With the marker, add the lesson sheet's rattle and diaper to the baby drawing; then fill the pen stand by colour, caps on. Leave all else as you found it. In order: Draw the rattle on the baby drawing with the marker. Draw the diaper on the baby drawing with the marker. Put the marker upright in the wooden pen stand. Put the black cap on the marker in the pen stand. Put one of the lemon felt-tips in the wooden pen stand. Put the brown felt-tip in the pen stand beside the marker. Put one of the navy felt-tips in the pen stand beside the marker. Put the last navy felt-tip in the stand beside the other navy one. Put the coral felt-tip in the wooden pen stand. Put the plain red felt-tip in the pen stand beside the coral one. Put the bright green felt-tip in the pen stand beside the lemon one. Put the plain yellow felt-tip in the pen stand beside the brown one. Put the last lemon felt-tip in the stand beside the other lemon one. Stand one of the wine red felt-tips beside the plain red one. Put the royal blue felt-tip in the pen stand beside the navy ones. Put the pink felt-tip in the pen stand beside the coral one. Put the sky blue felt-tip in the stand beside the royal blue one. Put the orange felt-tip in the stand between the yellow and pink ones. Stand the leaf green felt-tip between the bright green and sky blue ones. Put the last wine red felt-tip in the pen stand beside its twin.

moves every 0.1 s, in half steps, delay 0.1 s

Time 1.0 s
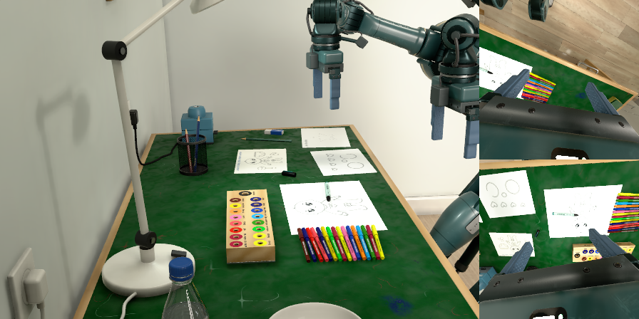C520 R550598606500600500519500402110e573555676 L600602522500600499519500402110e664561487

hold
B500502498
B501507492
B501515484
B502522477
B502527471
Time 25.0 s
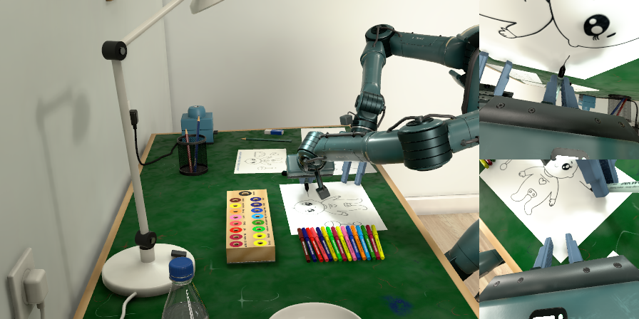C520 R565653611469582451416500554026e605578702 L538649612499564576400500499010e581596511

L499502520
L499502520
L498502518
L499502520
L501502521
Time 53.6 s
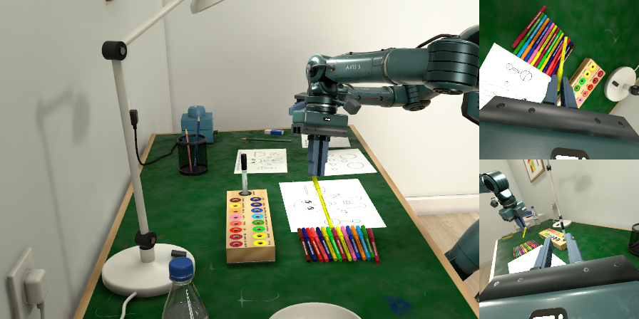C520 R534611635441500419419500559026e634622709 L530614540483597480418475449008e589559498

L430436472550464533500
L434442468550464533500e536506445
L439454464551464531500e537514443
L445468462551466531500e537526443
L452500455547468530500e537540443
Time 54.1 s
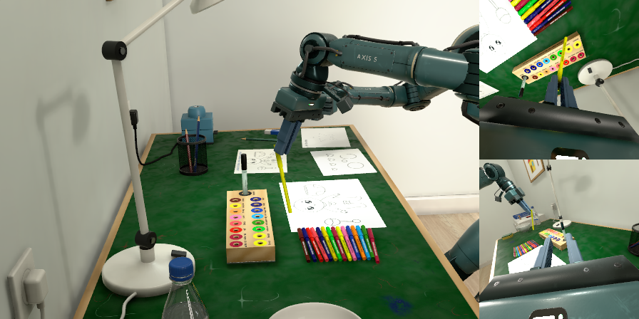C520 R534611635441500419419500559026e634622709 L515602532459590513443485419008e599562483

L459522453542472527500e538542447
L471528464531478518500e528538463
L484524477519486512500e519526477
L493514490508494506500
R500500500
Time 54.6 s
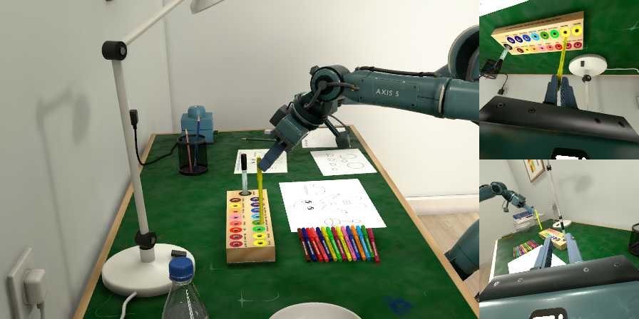C520 R534611635441500419419500559026e634622710 L508608524442577525460500409008e605570474

L500500500500500500500
hold
L500502500
L503514503501500499500
L504528504504500499500
L500530503
L496522501
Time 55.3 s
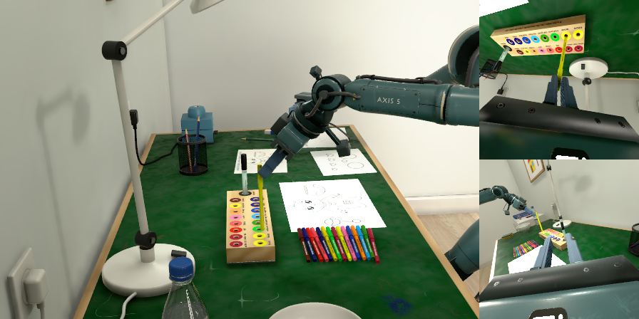C520 R534611635441500419419500559026e634622710 L508613524442577527460502409008e605572474

L491518505
L489516505
L493514501
L500514500
L503518500
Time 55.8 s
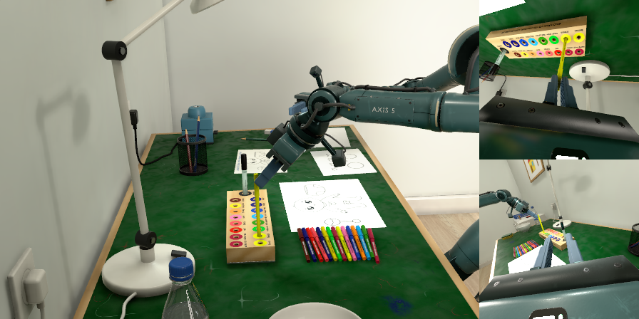C520 R534611635441500419419500559026e634622710 L507617525442577527460502409008e604574475

L503524500
L501526499
L501522499
L501512499
hold
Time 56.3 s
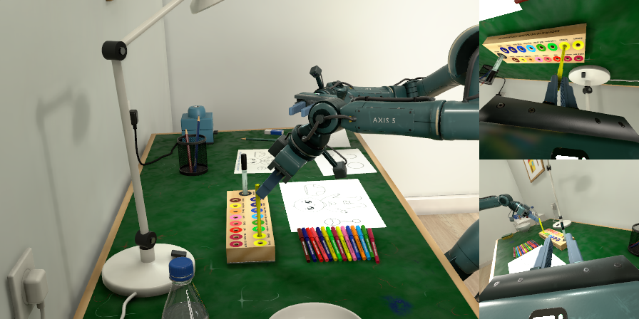C520 R534611635441500419419500559026e634622710 L507622525442577527460501409008e604576474

hold
L500500500500500500510
L500500500500500500506
hold
hold
hold
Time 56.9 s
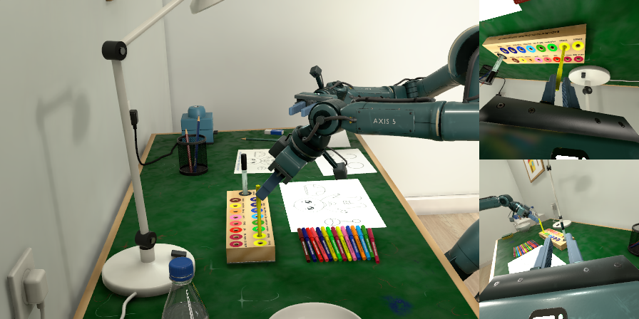C520 R534611635441500419419500559026e634622710 L507622525442577527459501409014e604576474

L506494497
L513484496499502499500
L523474504492506494500
L531474515483510488500
L534484531472518482500e478462526
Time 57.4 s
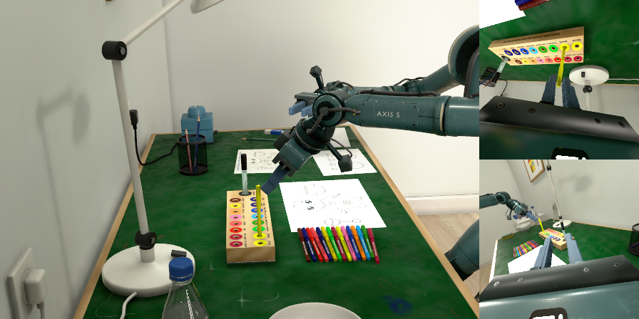C520 R534611635441500419419500559026e634622709 L512617526448583523454496411014e605573474

L533498543461526473500e459462547
L528512548454532469500e444466566
L524524546451532469500
L521528543451532469500
L518530543451532469500
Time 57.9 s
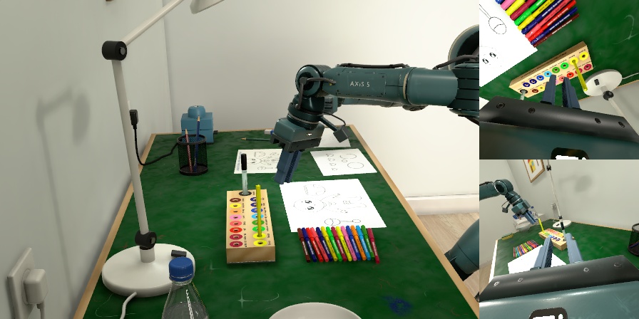C520 R534611635441500419419500559026e634622709 L519621537474597498430480431014e591565492

L518532543451532469500
L518532543451532469500
L518530543451532469500
L517530544450534470500e469514622
L517532544450534470500
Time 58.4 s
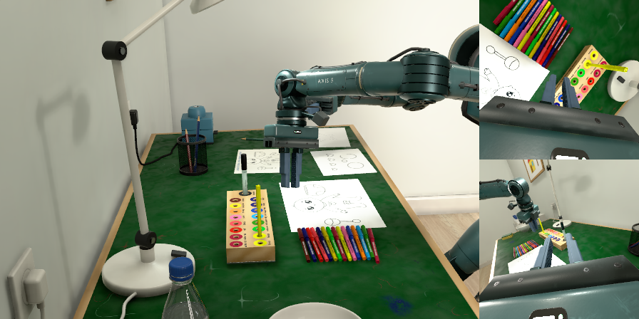C520 R534611635441500419419500559026e634622710 L524630550497589454406481470014e579567522

L516532543453532470500
L515538533454530472500
L511544520457528475500
L505540506468522481500
L502530496481514488500
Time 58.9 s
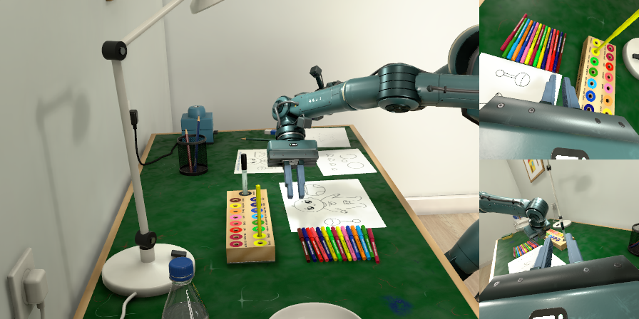C520 R534611635441500419419500559026e634622710 L527639556501567426400498496014e578580548

L500516494492506494500
hold
hold
hold
L499508493
L499518487
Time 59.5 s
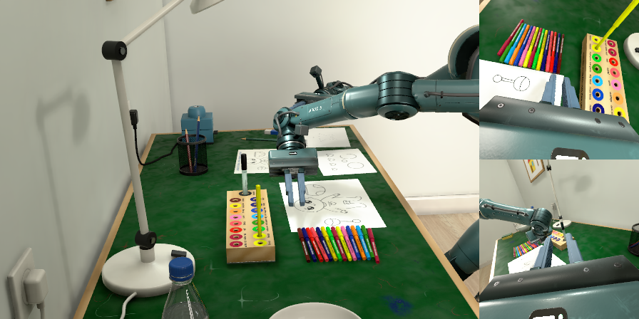C520 R534611635441500419419500559026e634622710 L527642555501564424400500499014e579582549

L501532480500498500500
L502538473
L501536469500498500500
L500526467500498500500
L500514467e496496479
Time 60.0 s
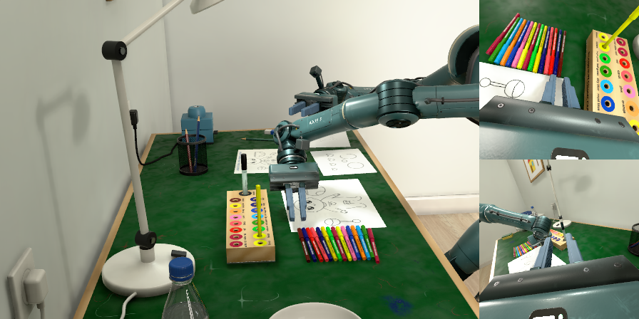C520 R534611635441500419419500559026e634622709 L527650549502564424400500497014e578587545

L501504469e495488477
L502500476e496486481
L501500483e498496483
L500500492e497500491
hold
